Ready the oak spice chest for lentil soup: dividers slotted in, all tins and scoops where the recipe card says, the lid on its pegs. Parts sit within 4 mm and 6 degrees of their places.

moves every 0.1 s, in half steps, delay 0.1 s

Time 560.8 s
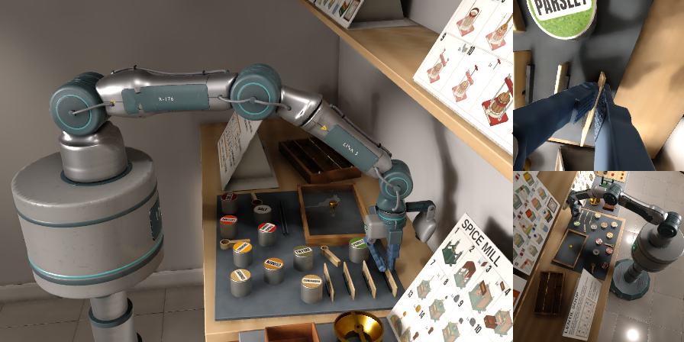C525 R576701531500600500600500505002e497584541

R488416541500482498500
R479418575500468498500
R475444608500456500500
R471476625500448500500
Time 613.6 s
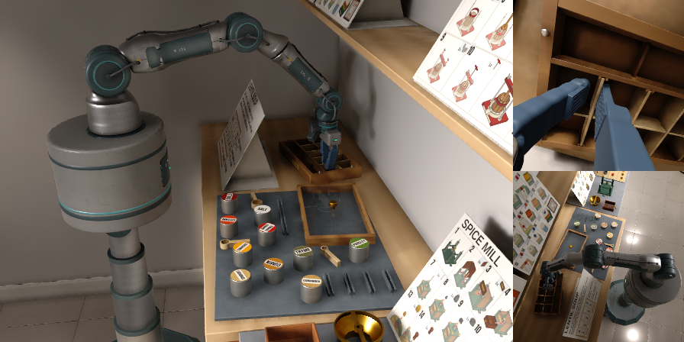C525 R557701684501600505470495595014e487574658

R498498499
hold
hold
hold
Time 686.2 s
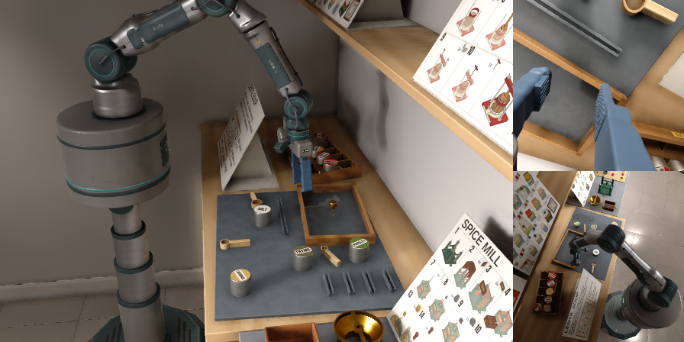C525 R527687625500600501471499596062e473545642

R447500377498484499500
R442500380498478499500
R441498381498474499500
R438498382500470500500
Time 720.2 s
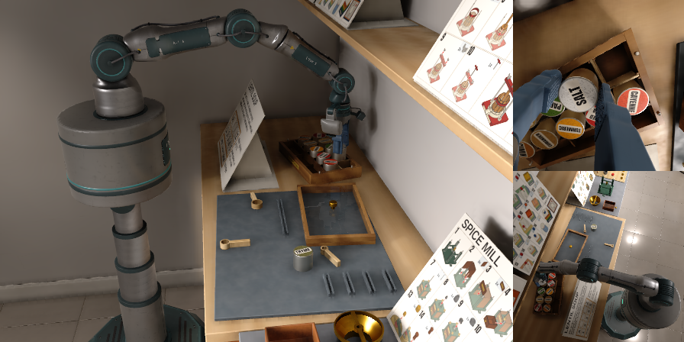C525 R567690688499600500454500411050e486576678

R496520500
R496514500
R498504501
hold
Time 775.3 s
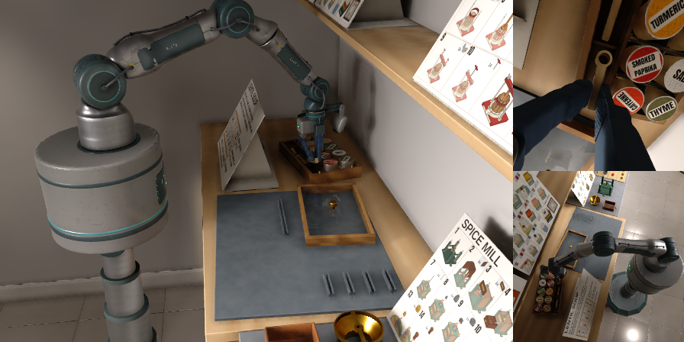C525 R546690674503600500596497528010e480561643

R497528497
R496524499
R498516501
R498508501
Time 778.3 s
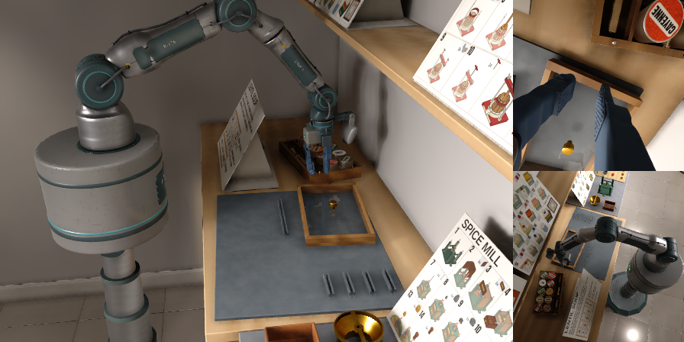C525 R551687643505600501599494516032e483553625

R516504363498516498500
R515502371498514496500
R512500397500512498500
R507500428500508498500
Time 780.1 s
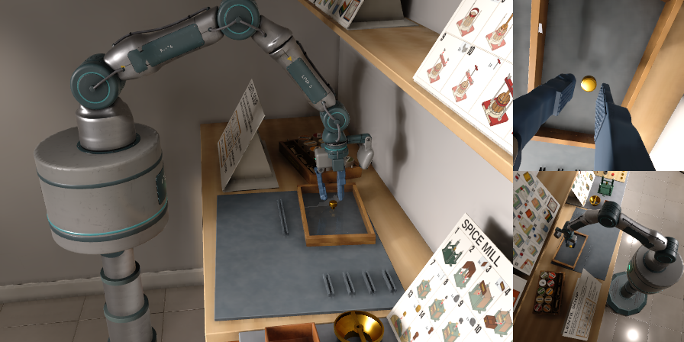C525 R556689606508600500600492500032e487553604

R500510504
R498524504
R496530502
R494528500
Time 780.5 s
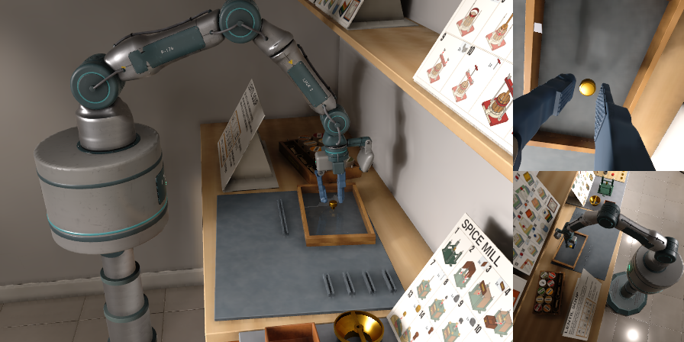C525 R556692606508600500600492500032e487555604

R494520500
R494510500
hold
hold
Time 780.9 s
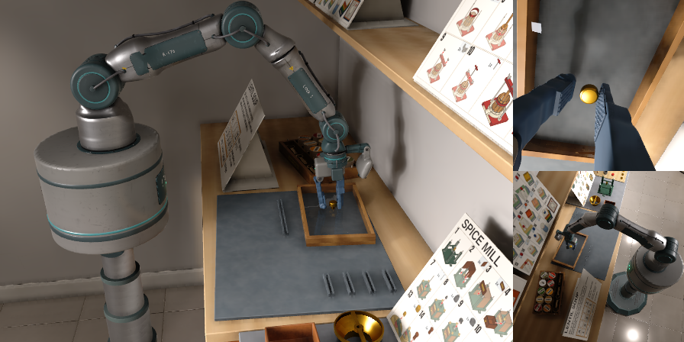C525 R556696606508600500600492500032e489559604

R498496500500498500468
R498498500
hold
hold
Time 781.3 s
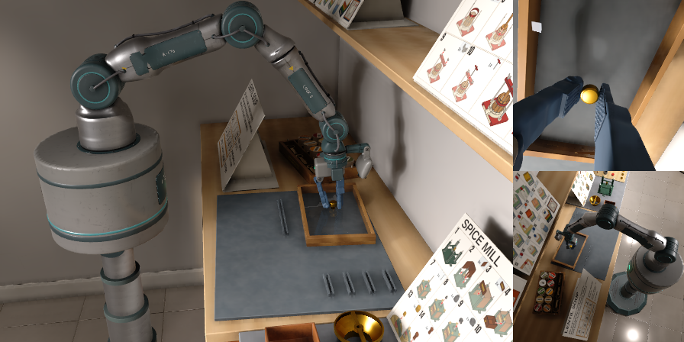C525 R556696606508600500600492501022e489559604

hold
hold
R498470504
R498442512
R497416544500496498500
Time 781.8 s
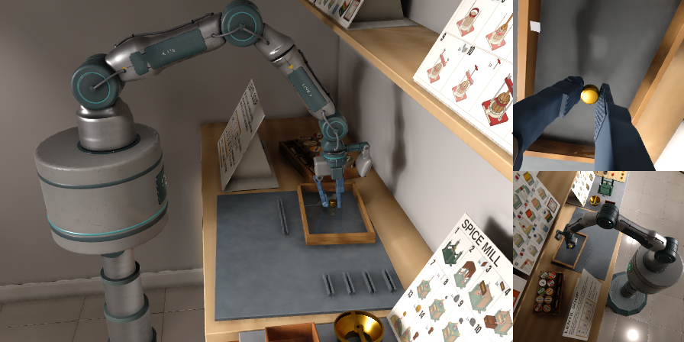C525 R556694607508600500600492501022e488558604

R495414578500494500500
R496438612500492500500
R498470630500490502500
R498494638500488500500
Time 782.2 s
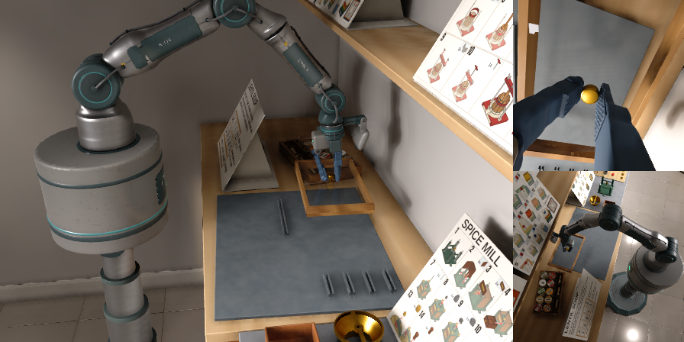C525 R555680624508600501600492505022e483547612

R497498638500486500500
R496498636502486500500
R495496636502488500500
R496496635502488498500
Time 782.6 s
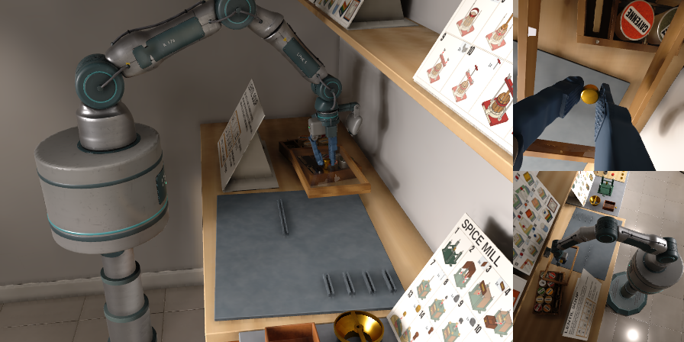C525 R555681652507600501599493515022e482551628

R497496635500488498500
R496498635502488498500
R498498634502488500500
R498498631502488500500
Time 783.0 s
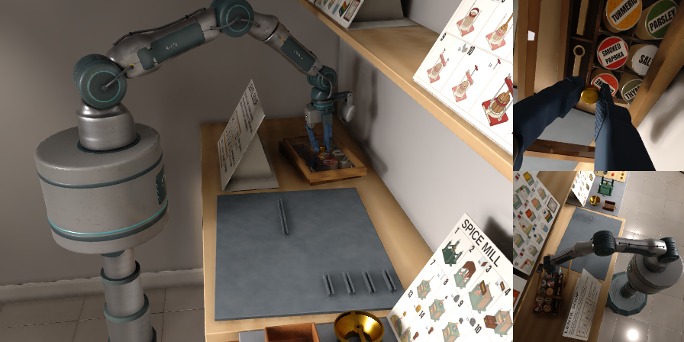C525 R555681680508600501597492523022e480560643

R497496623502490499500
R495496598502492499500
R496494567502494499500
R499496533
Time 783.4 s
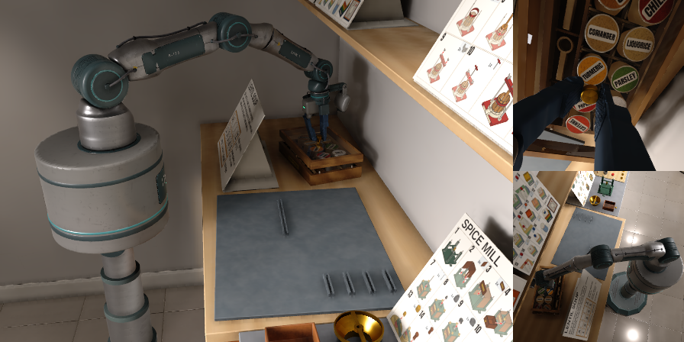C525 R554681704507600502595493529022e477573655

hold
hold
hold
hold
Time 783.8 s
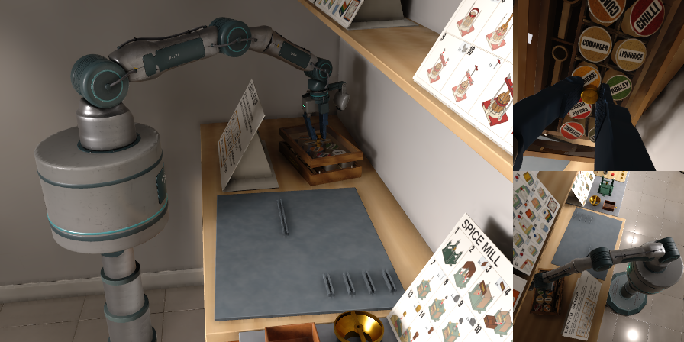C525 R555682706508600503595492530022e477577657

hold
R497492495
R496492492
hold
R497494495
hold
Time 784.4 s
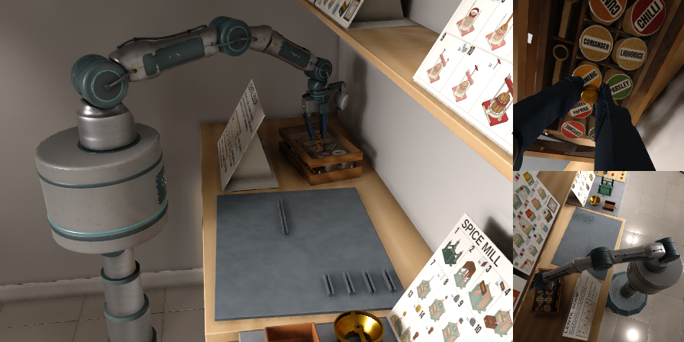C525 R554681706508600503595492530022e477576656

hold
R495500496
R495506496500498500500
R495512496
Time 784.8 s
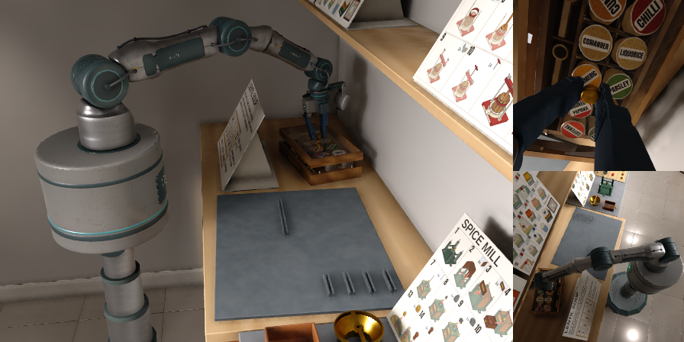C525 R555682706508600503595492530022e477577656

R497512497
R497510497
R497506497
R497506497
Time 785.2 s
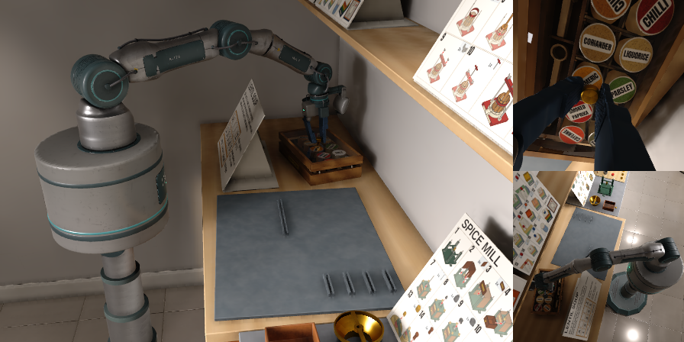C525 R554685706507600503595492530022e477579657

R497508497
R497506497
R495508496
hold
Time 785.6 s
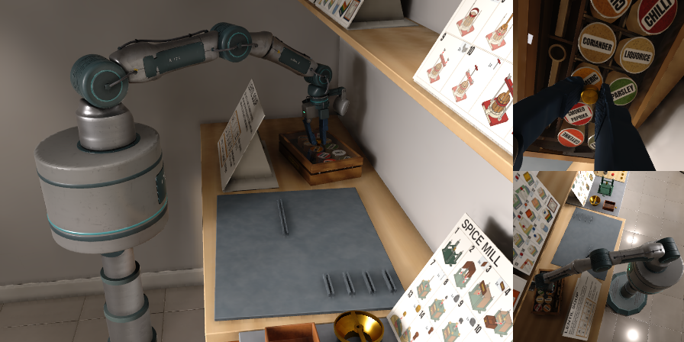C525 R555687706508600503595492530022e477581657

hold
R497498497500500500500
R497494497
hold
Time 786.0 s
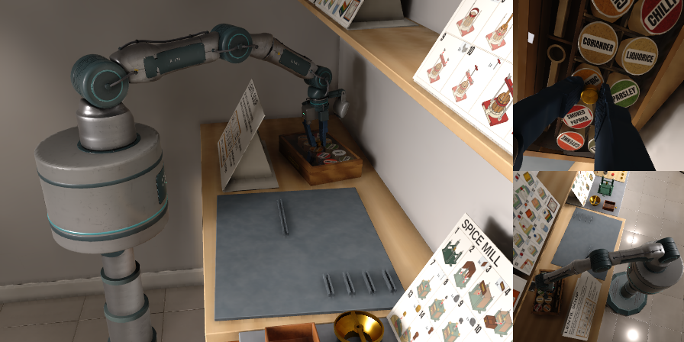C525 R554688706507600503595492530022e477582657

R497496497500500500510
R499496497500500500508
hold
hold
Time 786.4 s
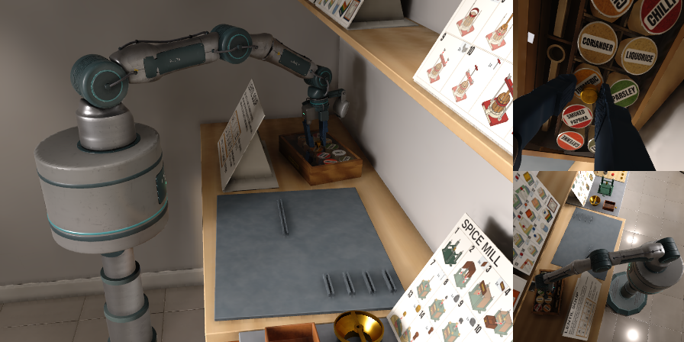C525 R555688706508600503595492530032e477582657

R497498497
hold
hold
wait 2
R497476497499500502530
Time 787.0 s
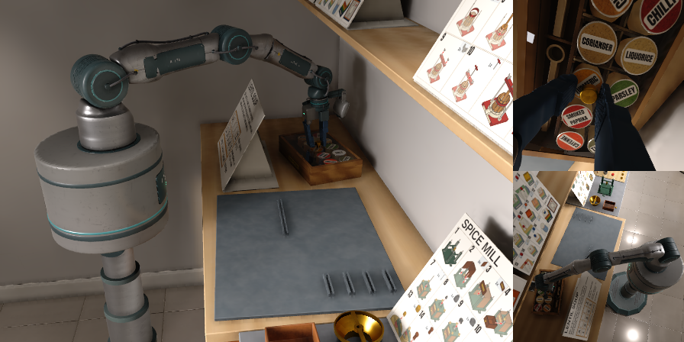C525 R555688706507600502595492530030e477583657

R499452497498500506500
R501426498497500510500
R501418498496500511500
R499428497
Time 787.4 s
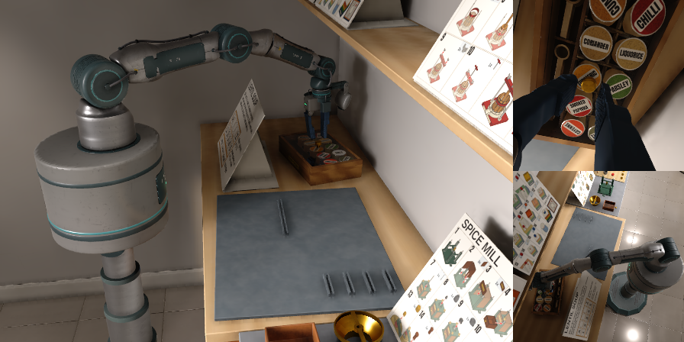C525 R555679706503600501595497530030e477582656

R497448497499500504500
R495470496
hold
hold
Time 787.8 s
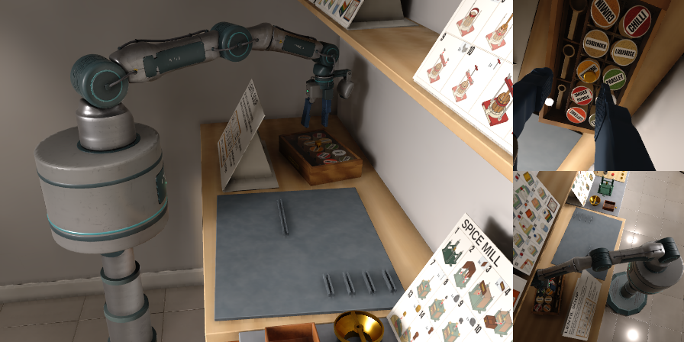C525 R556670706500600500595500530060e477581656

hold
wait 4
R494496494
hold
hold
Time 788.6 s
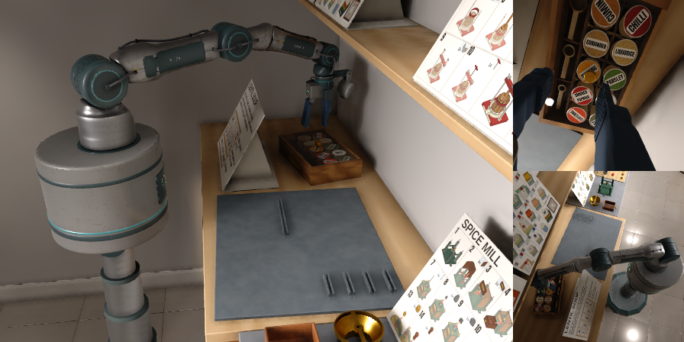C525 R555670706500600500595500530060e477580656

hold
hold
hold
R495496496
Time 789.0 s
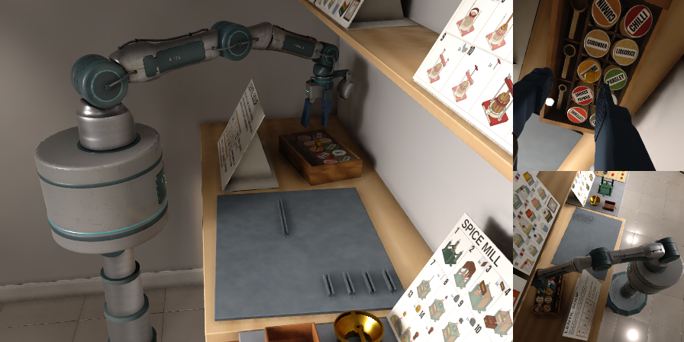C525 R555670706500600500595500530060e477580656

hold
hold
hold
hold
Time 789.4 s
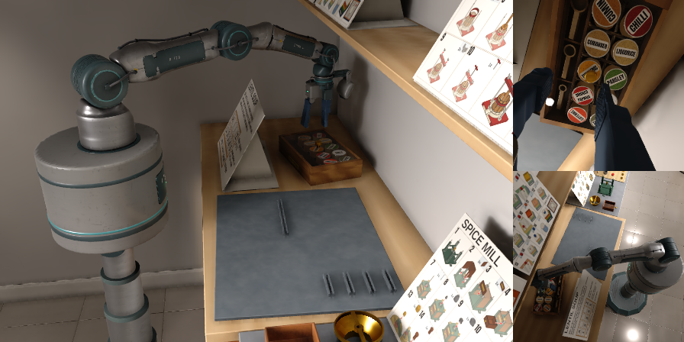C525 R555670706500600500595500530060e477580656

done
